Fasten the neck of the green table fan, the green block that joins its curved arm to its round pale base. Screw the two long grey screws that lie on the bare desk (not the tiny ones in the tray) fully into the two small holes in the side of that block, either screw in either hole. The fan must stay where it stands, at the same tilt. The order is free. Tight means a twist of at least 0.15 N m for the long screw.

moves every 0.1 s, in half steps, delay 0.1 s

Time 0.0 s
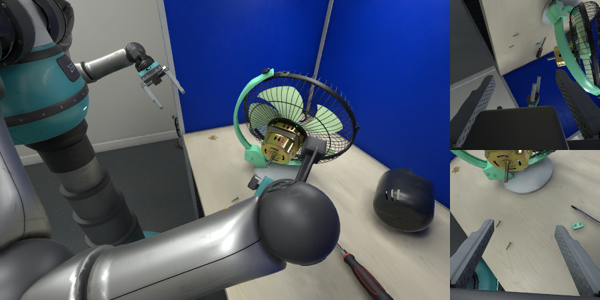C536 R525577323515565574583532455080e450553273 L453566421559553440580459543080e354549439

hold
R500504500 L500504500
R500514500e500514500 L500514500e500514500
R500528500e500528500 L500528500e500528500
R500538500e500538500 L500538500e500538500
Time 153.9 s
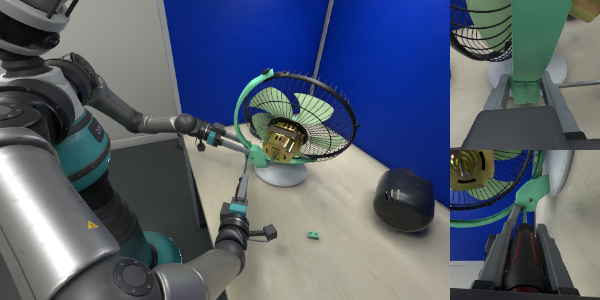C536 R515605361525504597503600495030e474553267 L519603399592535484483500401038e406596441

R498496501479496381500
R498496501479496381500
R497498499479496381500
R497500499480496383500
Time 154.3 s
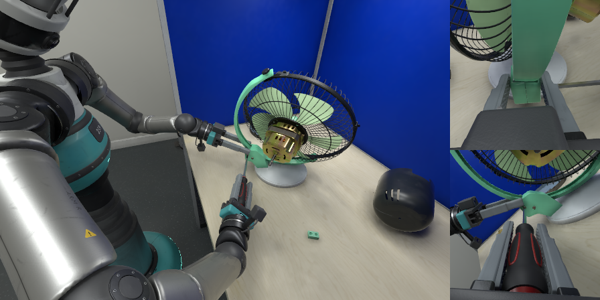C536 R515604361523501597578559481030e472556266 L519603399592535484483500401038e406596441

R497500499480498383500
R498502501479498381500
R500502500479498381500
R502502499479498381500
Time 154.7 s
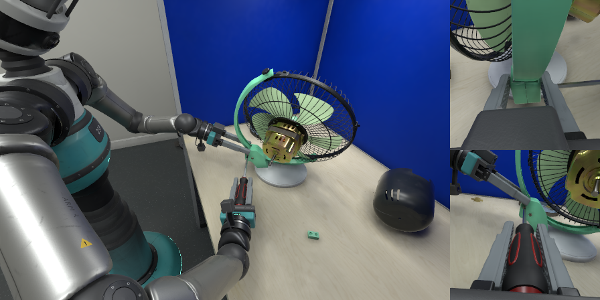C536 R514604361519499598595474482030e471559266 L519603399592535484483500401038e406596441

R502502499479498381500
R502500499480500389500
R503500503489502431500
R502498506496502476500
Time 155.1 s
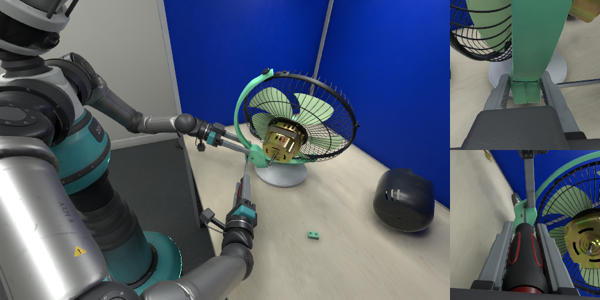C536 R513605361516503599542409496030e469561265 L519603399592535484483500401038e406596441

R502498510
R503498514504502509500
R503498514512502549500
R502494514519504594500
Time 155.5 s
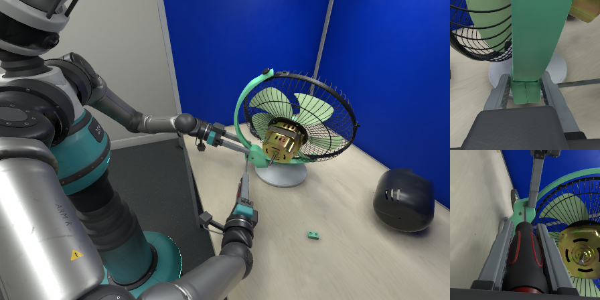C536 R514605362516503599533406497030e469561265 L520603399592535484483500402038e406595441

R501492513523504618500
R503492512524504622500
R503492512524504622500
R503492512524506622500
